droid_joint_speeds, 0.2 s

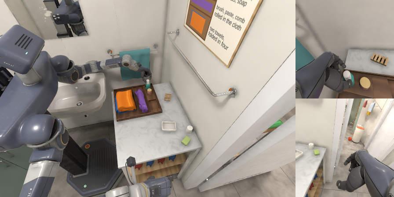R joints 94 81 -76 97 93 -55 20, 488 -420 192, 22 38 -90, 96 -25 13, 34, tips 15 13 125, 15 80 125, 6 43 74, -10 40 66, -21 39 60. L joints 63 65 -74 90 49 -64 60, 602 314 103, 21 -37 -91, -86 -50 0, 24, tips 16 -19 124, 15 -74 125, 6 -43 74, -10 -40 66, -21 -39 59. Torso joints 510. Base. Camera 404 -550 850, 15 66 -74, 97 -23 -1

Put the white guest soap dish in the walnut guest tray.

[0.00, -0.01, -0.01, 0.00, -0.01, 0.01, 0.00, 0.65, 0.000, 0.000, 0.000, 0.000, 0.000, 0.000, 0.000, 0.000, 0.000, 0.000, 0.000, 0.000, 0.000, 0.000, 0.000, -0.05, 0.24, 0.12, 0.03, 0.19, -0.17, 0.06, 0.75, 0.000, 0.000, 0.000, 0.000, 0.000, 0.000, 0.000, 0.000, 0.000, 0.000, 0.000, 0.000, 0.000, 0.000, 0.000, 0.004, 0.000, 0.000, 0.00]
